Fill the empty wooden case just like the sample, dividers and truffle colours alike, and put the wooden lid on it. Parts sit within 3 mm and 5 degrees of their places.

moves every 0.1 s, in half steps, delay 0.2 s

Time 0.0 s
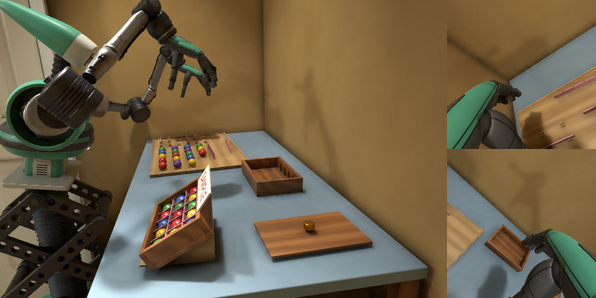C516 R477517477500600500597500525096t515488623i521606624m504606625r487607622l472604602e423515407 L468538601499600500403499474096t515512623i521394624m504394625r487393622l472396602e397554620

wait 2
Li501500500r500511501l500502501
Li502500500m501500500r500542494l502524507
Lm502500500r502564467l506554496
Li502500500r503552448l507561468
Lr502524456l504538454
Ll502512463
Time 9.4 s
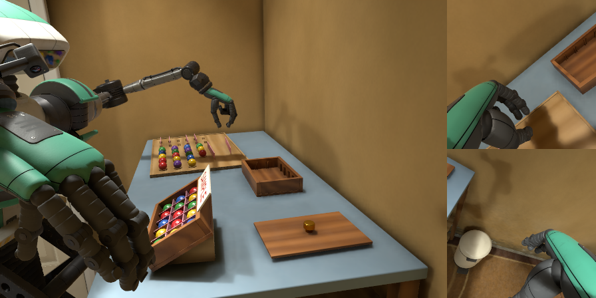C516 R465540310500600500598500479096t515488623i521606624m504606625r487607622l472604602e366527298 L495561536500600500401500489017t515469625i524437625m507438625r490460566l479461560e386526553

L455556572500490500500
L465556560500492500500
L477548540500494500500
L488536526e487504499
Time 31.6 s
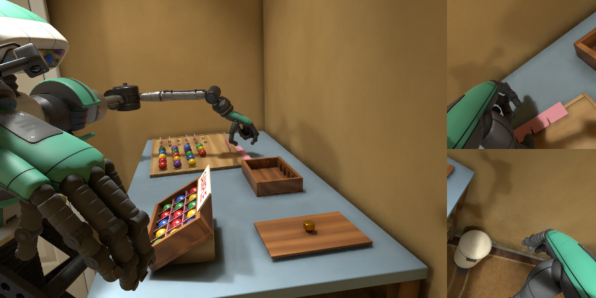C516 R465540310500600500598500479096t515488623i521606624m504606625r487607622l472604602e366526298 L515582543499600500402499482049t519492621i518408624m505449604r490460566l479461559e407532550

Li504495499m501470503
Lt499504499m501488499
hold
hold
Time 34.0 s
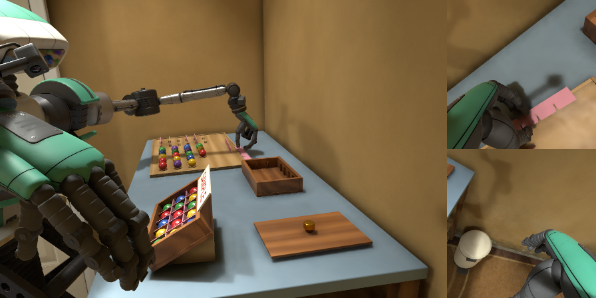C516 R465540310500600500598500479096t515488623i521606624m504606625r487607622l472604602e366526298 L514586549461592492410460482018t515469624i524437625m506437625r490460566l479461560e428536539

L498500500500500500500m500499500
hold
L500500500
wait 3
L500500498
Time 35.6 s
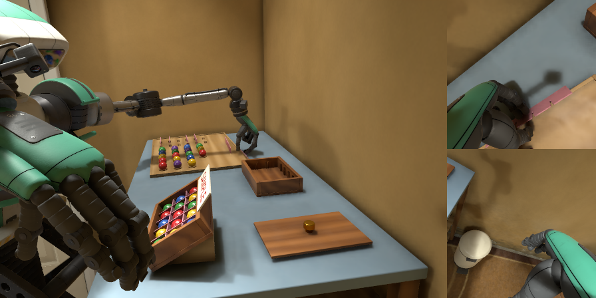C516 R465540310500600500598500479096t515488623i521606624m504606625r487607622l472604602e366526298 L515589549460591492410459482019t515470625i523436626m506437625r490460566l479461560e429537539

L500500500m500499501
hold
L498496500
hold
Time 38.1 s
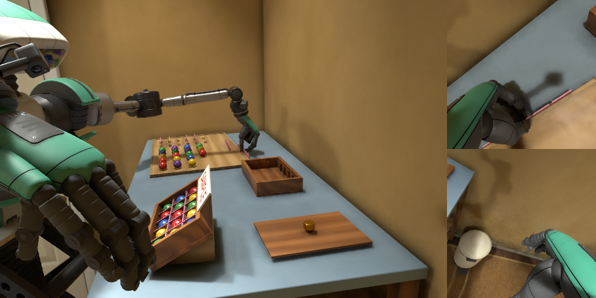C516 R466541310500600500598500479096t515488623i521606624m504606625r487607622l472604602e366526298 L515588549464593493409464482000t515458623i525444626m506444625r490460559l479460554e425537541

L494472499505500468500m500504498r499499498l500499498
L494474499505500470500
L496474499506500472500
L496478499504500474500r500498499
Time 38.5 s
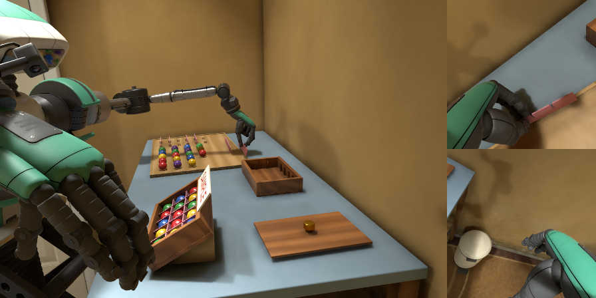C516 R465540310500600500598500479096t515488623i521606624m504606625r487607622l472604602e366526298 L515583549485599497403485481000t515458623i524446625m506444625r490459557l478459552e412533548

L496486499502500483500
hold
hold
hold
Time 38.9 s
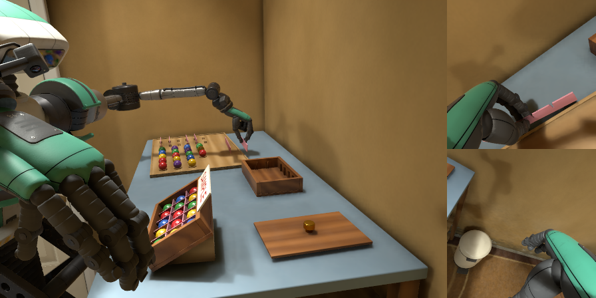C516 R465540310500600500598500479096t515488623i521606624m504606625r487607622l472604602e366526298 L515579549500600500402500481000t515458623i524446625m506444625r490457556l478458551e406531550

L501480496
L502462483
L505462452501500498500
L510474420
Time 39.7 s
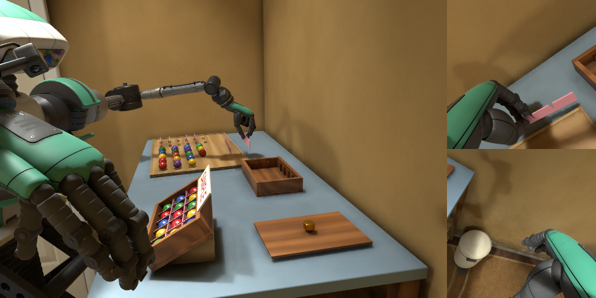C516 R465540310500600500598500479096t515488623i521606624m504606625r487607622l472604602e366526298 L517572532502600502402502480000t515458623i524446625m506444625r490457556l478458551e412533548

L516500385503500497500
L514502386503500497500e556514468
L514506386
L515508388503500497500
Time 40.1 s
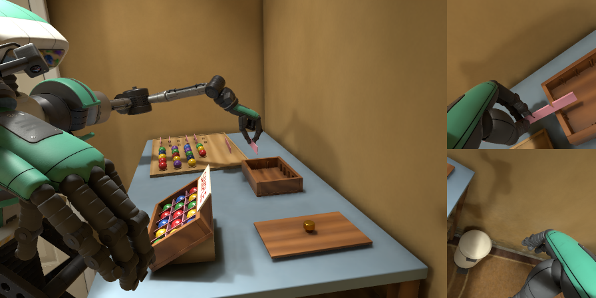C516 R465540310500600500598500479096t515488623i521606624m504606625r487607622l472604602e366526298 L521571506504600504402505479000t515458623i524446625m506444625r490457556l478458551e422536543

L514514394
L512516405501498498500
L510516428501498498500
L505514452
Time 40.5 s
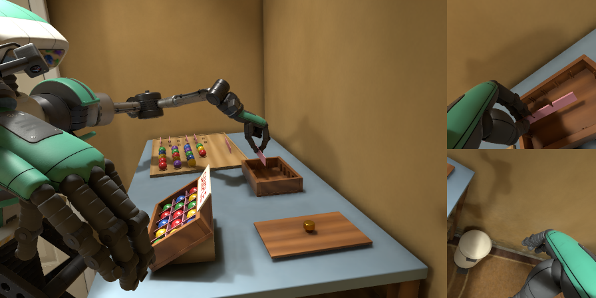C516 R465540310500600500598500479096t515488623i521606624m504606625r487607622l472604602e366526298 L524573487505600506402506479000t515458623i524446625m506444625r490457556l478458551e435540534

L503508477
hold
hold
hold
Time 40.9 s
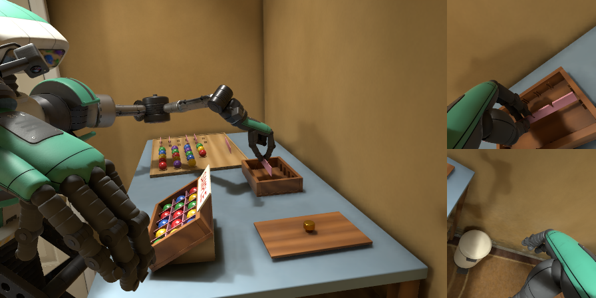C516 R465540310500600500598500479096t515488623i521606624m504606625r487607622l472604602e366526298 L526576478506600507403508478000t515458623i524446625m506444625r490457556l478458551e438542530

Lt501494498i498506498m500505497r500501500
hold
hold
Lm499504498r500501501
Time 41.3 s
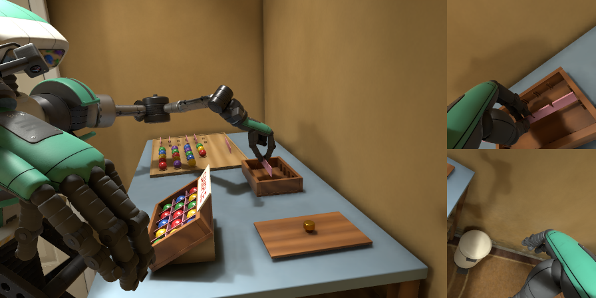C516 R465540310500600500598500479096t515488623i521606624m504606625r487607622l472604602e366526298 L526576478506600507403507479000t515458623i524446626m507444624r490458556l478458551e438542530

hold
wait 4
L500500500498500499500
L500502500496502499500
L500506500496502499500
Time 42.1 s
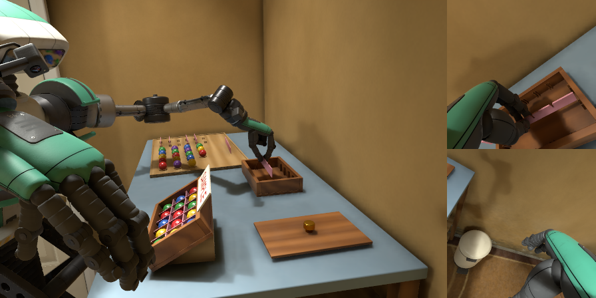C516 R465540310500600500598500479096t515488623i521606624m504606625r487607622l472604602e366526298 L526576478507600506403508479000t515458623i524446626m506444624r490459557l478458551e438542530

L500506500
L500506500
L500508500
L500510500
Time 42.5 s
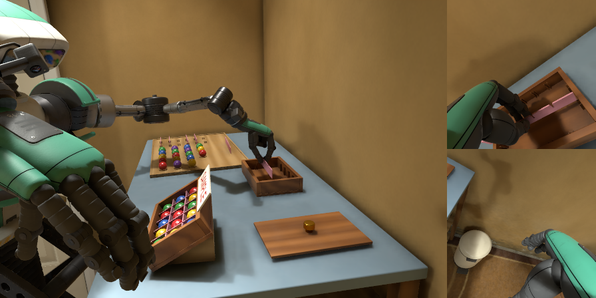C516 R465540310500600500598500479096t515488623i521606624m504606625r487607622l472604602e366526298 L526577478507600504402508479000t515458623i524446626m506444624r490459557l478459551e437542531

L500508498
L499506496
L501504494
hold
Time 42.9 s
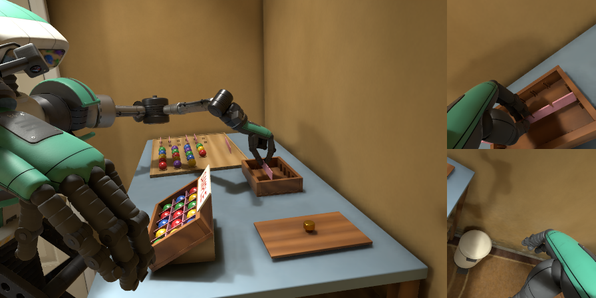C516 R465540310500600500598500479096t515488623i521606624m504606625r487607622l472604602e366526298 L526579478507600504403508479000t515458623i524446626m506444624r490459557l478458551e437543531

L500500500
L498502500498500500500
L499508502
L500510502496500499500
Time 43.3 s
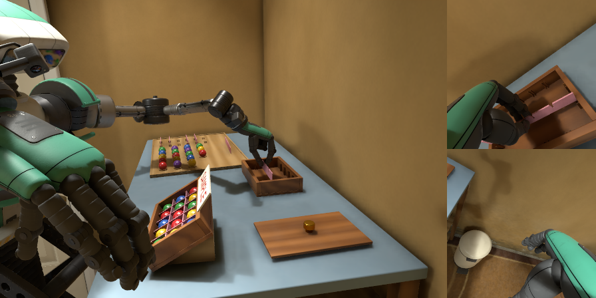C516 R465540310500600500598500479096t515488623i521606624m504606625r487607622l472604602e366526298 L526579477507600504402508479000t515458623i524446626m506444624r490459557l478459551e437543530

L500510502496500499500
L498510500496500499500e494496508
L498512500496500499500
L500510500496500499500
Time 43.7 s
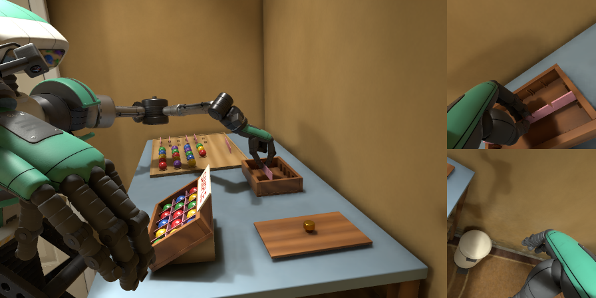C516 R465540310500600500598500479096t515488623i521606624m504606625r487607622l472604602e366526298 L526582478507600501403507479000t515458623i524446626m506444624r490459557l478459551e436543532

L500510500
L500510500
L500512500
L500514498
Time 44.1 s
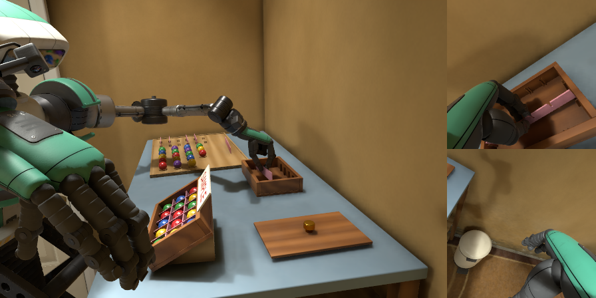C516 R465540310500600500598500479096t515488623i521606624m504606625r487607622l472604602e366526298 L526584478508600499403508479000t514458623i523446625m506444624r490459557l478459551e435543532

L500498500
hold
hold
hold
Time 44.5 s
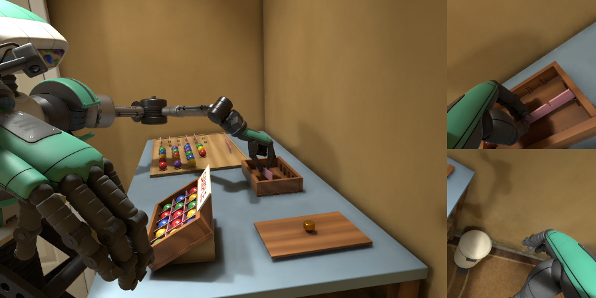C516 R465541310500600500598500479096t515488623i521606624m504606625r487607622l472604602e366527298 L526584478508600499403507479000t515459624i523447625m506445624r490459557l478459551e435543532

hold
hold
Li499504499m500502500r500501509l501502508
Lt503481492i498510496m500508497r500501506l501502506
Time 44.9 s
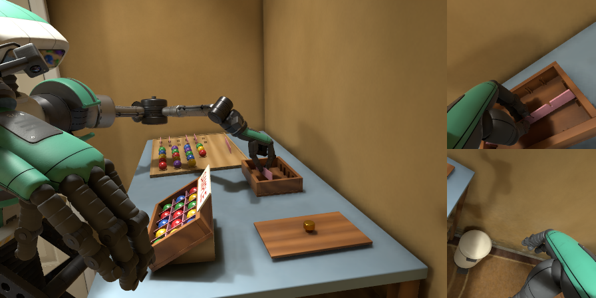C516 R465540310500600500598500479096t515488623i521606624m504606625r487607622l472604602e366526298 L526584478508600499403507479000t515459624i523447625m506445624r490459557l478459551e435543532

L500500498t505470484i496516492m499513493r500499502l500501502
Lt505469484i496517492m499514492r500500497l500500498
Li498517492r500500497
L498502500502500500500i501518492r500500497l501499498
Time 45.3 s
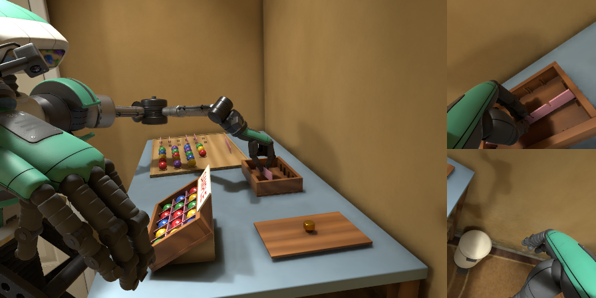C516 R465540310500600500598500479096t515488623i521606624m504606625r487607622l472604602e366526298 L526584477508600499403507479000t513457623i519447625m507446624r490459561l479460555e436544532

L498504500502500501500t506470484l501499498
L500506500504502501500r500499497l500499498
L500508498504502501500
L499510496504500501500i497516492m497514492l500499498
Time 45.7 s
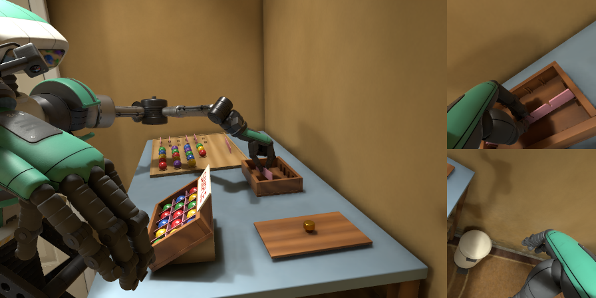C516 R465540310500600500598500479096t515488623i521606624m504606625r487607622l472604602e366526298 L526584478508600501403508479000t514457623i523447625m508446624r490459558l479459553e436544532

L499512496505500503500r499499499
L500514498
L500516498505500503500
L500516498504500501500
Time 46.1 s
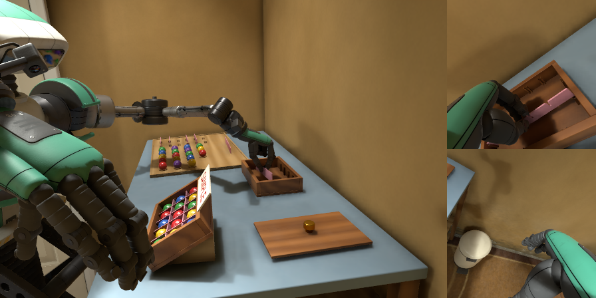C516 R465540310500600500598500479096t515488623i521606624m504606625r487607622l472604602e366526298 L526584478508600503402508480000t514457623i523447625m505446624r490458556l478458551e437544531

L500518498505500503500
L500520498505500503500
L500522500505500503500
L500524500505500503500
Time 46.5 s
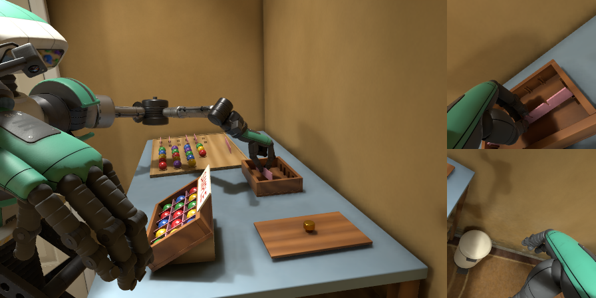C516 R465540310500600500598500479096t515488623i521606624m504606625r487607622l472604602e366526298 L526584477508600506403509480000t513457623i523447625m505446624r490458556l478458551e437544530

L500526500505500503500
L502524500505500503500
L500506498
hold
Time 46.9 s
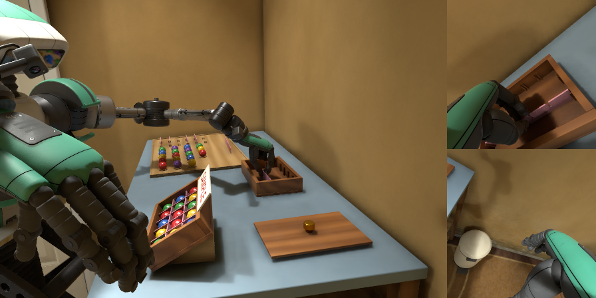C516 R466541310500600500598500479096t515488623i521606624m504606625r487607622l472604602e366527298 L526588477506599509402508480000t513457623i523447625m505446624r490458556l478458551e438545529

hold
hold
L500500500t506474487i497514493m501512493r500499499
L500498500t502489496i499506498m501505498
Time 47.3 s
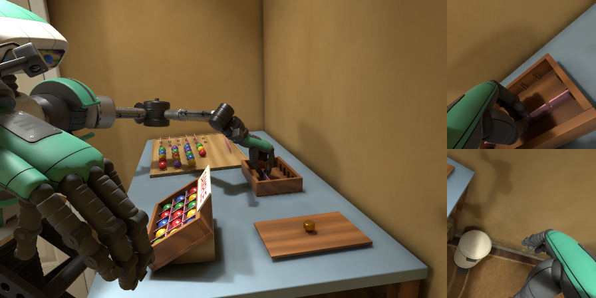C516 R465540310500600500598500479096t515488623i521606624m504606625r487607622l472604602e366526298 L526588477506599510402508480000t513457623i523447625m505446624r490458556l478458551e438545529

L500496500t500501500i501500500m499500500r500501500
L500492500i501499500m498499500r500501500
L500478500t500502500i500499500m499499500
L499462504t500501500i499498500m499498500
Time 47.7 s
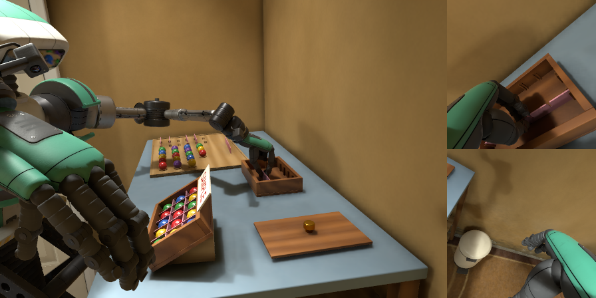C516 R465540310500600500598500479096t515488623i521606624m504606625r487607622l472604602e366526298 L526587477506599510402508480000t513459624i524446626m505444625r490458556l478458551e438545529

L494448520500502500500t500504500i500495500m499496500r500500501l500500501
L489444540t501508500i500493500m500493500r500501504l500501501
L482456572499502502500m501494501r500501503l500502505
L477474596497504503500t501505501m502498501r500501506l500501503
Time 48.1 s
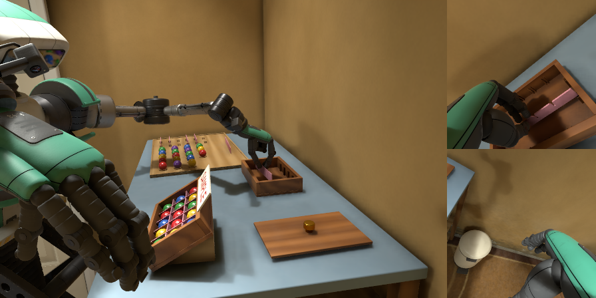C516 R465540310500600500598500479096t515488623i521606624m504606625r487607622l472604602e366526298 L525578481506599510402508481008t513463624i523441625m504440624r490459557l478459552e436542532

L473486611497504503500t501503501l501501506
L473490613497504503500m501500500r500500504
L473492613497504503500r500500502l501501504
L473494611497504503500r500500502
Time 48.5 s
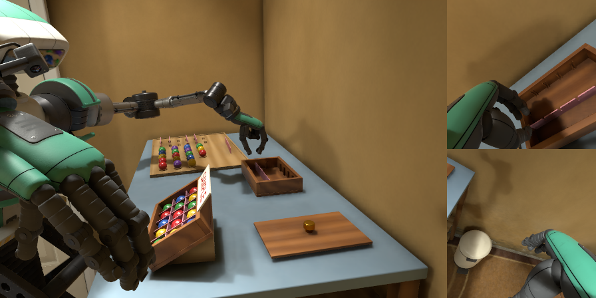C516 R465540310500600500598500479096t515488623i521606624m504606625r487607622l472604602e366526298 L520574502505600508402506483017t515469624i523438626m506438625r490460563l479461558e423537543

L473496611497504503500r500500502
L473498611i501500500
L473500613496502501500
L473504611497504503500
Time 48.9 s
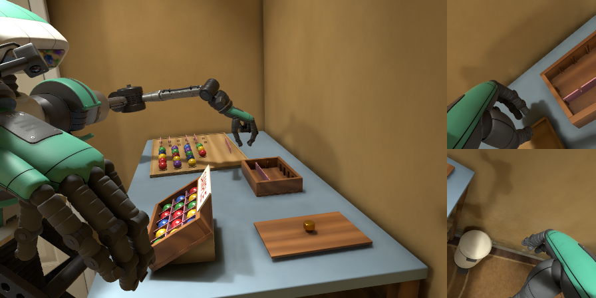C516 R465540310500600500598500479096t515488623i521606624m504606625r487607622l472604602e366526298 L513573527503600505401504486017t515469624i524438626m506437625r490460566l479461559e408532549

L473506613497504503500
L473508611497504503500e463490509
L473512611496504501500
L474512609496504501500
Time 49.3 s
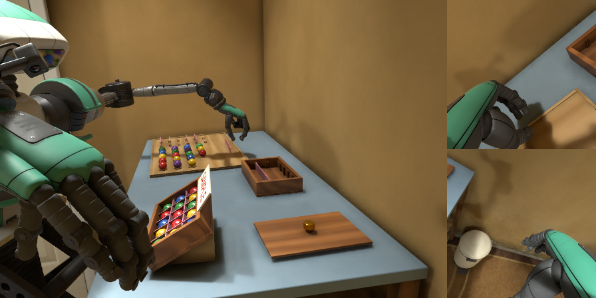C516 R465540310500600500598500479096t515488623i521606624m504606625r487607622l472604602e366526298 L508575547501600503401502488017t515469624i524438626m506437625r490460566l479461559e399528552

L475516602
L478518591499502502500
L482518570
L488514546
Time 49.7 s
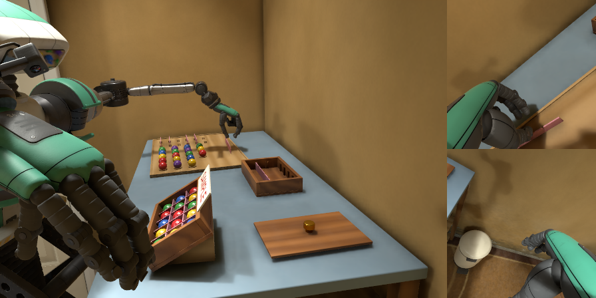C516 R465540310500600500598500479096t515488623i521606624m504606625r487607622l472604602e366526298 L503578567500600500400500490017t515469624i524438626m506437625r490460566l479461559e395527552

L495508522500500500500
L498504509
hold
hold
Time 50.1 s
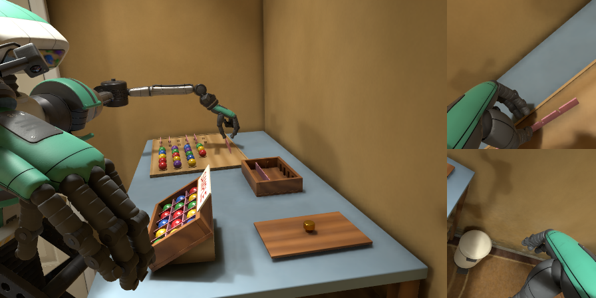C516 R465540310500600500598500479096t515488623i521606624m504606625r487607622l472604602e366526298 L501580574500600500400500491017t515469624i524438626m506437625r490460566l479461559e396527552

L496514501
L494530501500498500500
L496538501
L498532500
L500520498
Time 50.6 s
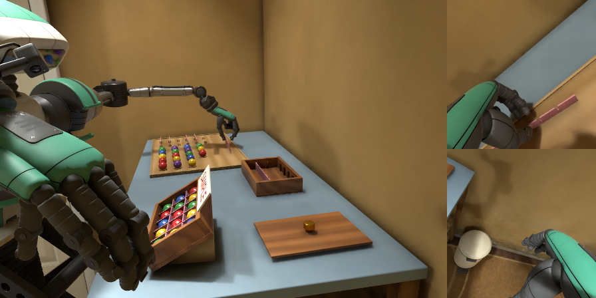C516 R465540310500600500598500479096t515488623i521606624m504606625r487607622l472604602e366526298 L500584574500600500401500490017t515469624i524438626m506437625r490460566l479461559e395527552

hold
hold
hold
Lt500495500i500506500m500505500
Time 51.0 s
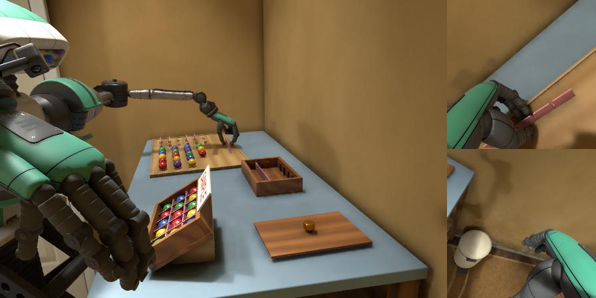C516 R465540310500600500598500479096t515488623i521606624m504606625r487607622l472604602e366526298 L500587574500600500401500490017t515469624i524438626m506437625r490460566l479461559e395527552

hold
Lt500495500i500506500m500505500
Lt500495500i499506500m500505500
Lt500495500i500506500m500505500
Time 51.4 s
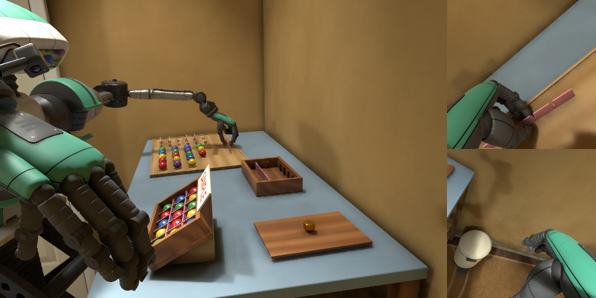C516 R465540310500600500598500479096t515488623i521606624m504606625r487607622l472604602e366526298 L500587574500600500401500490008t515465625i524443626m506442625r490460566l479461559e395527552

Lt500495500m500505500
L500492500m500505500
L500478500t500495498i499504498m500501499
L500460500t501491496i498505497m500503497r500500497l500500498
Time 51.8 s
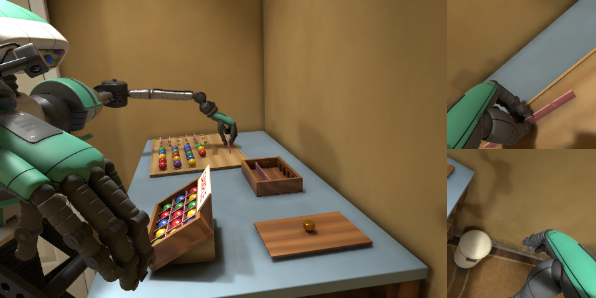C516 R465540310500600500598500479096t515488623i521606624m504606625r487607622l472604602e366526298 L500587574500600500401500490000t515462625i525448626m506447626r490460566l479461559e395527552

L500448498t501489496i498506498l501500497
L506442480m499505497r500500497
L517444451501500498500m499505498r500500497l501499497
L527454424r500500497
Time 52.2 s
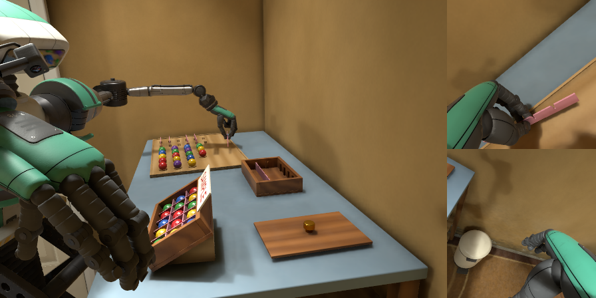C516 R465540310500600500598500479096t515488623i521606624m504606625r487607622l472604602e366526298 L501576571500600500401500490000t515460624i524449626m506446625r490460563l479461557e395526552

L533472406501498498500l500500498
L537486397502498500500m500504498r500500497l500500498
L537492395
L537492395501500498500r500499497l500499498
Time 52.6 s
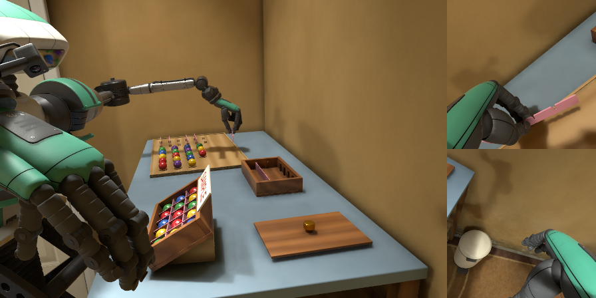C516 R465540310500600500598500479096t515488623i521606624m504606625r487607622l472604602e366526298 L507571555502600501401502489000t515461624i524449626m506447625r490460560l479461554e398527552

L537494397
L537496395501500498500
L537498395r500499499l500499499
L537500395501498498500
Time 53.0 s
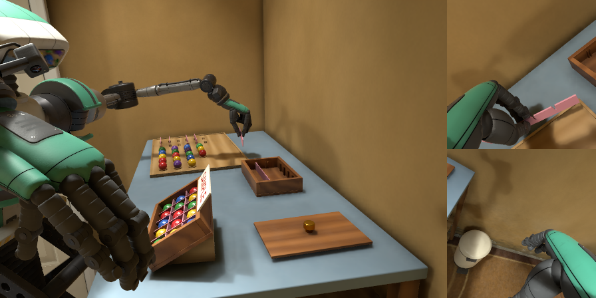C516 R465540310500600500598500479096t515488623i521606624m504606625r487607622l472604602e366526298 L515570534503600503401503489000t515461624i524449626m506447625r490459557l479460552e407531550

L537502395501498498500e567522470
L537504397503500497500t502490496r499499499l500499499e566518466
L537506397503500497500e567514462
L537512397e568520455
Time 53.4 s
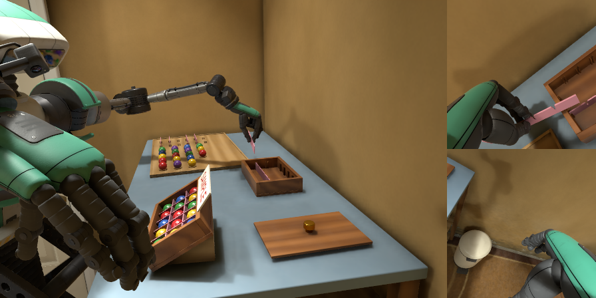C516 R465540310500600500598500479096t515488623i521606624m504606625r487607622l472604602e366526298 L523570513504600504401505488000t515461624i524449626m506447625r490458557l478459551e420535544

L537510395501498498500
L536510399
L532514408501498498500
L526514426501500498500
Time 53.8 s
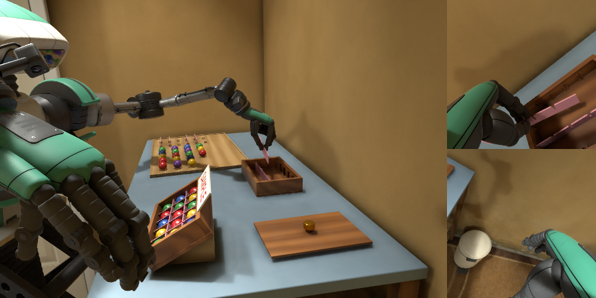C516 R465540310500600500598500479096t515488623i521606624m504606625r487607622l472604602e366526298 L531573492505600505401506487000t515461624i524449626m506447625r490458556l478458551e434539534

L518512446
L511508469
hold
hold
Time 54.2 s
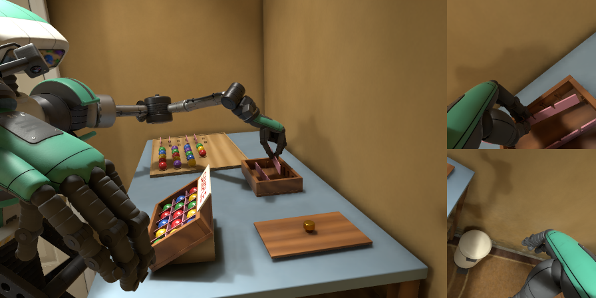C516 R465540310500600500598500479096t515488623i521606624m504606625r487607622l472604602e366526298 L535575480506600506401507487000t515461624i524449626m506447625r490458556l478458551e441542526

hold
L500500500t502490497r500501500
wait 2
Lr500501501
hold
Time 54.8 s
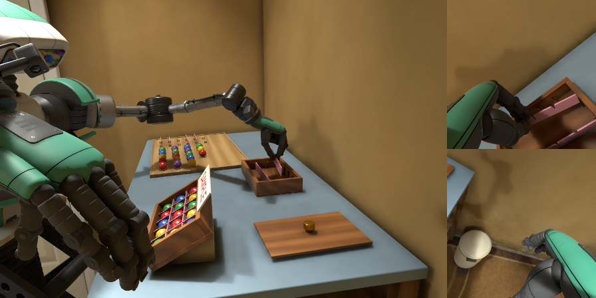C516 R465540310500600500598500479096t515488623i521606624m504606625r487607622l472604602e366526298 L536575480506600506401507487000t515461624i524449626m506447625r490459557l478458551e441542526

Lr500501501
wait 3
L498500500500492498500
L499502502497486497500
L498504500495486497500
L500502502497488497500
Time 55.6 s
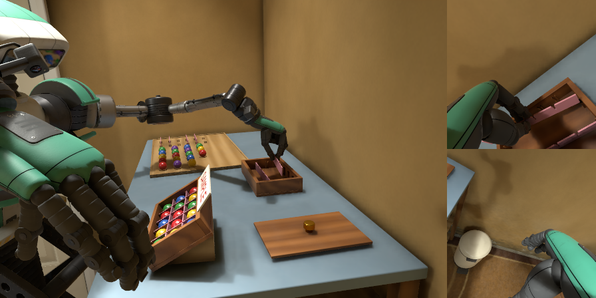C516 R465540310500600500598500479096t515488623i521606624m504606625r487607622l472604602e366526298 L536576480507600506402508482000t515461624i524449626m506447625r490460557l478458551e441542526

L500504500
L500506500
hold
hold
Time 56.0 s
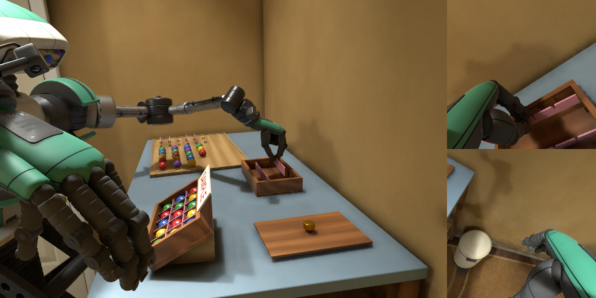C516 R465540310500600500598500479096t515488623i521606624m504606625r487607622l472604602e366526298 L536577480509600505403509477000t515461624i524449626m506447625r490460557l478458551e441543526

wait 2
L498498499498498499500
hold
L498500500
L500504500
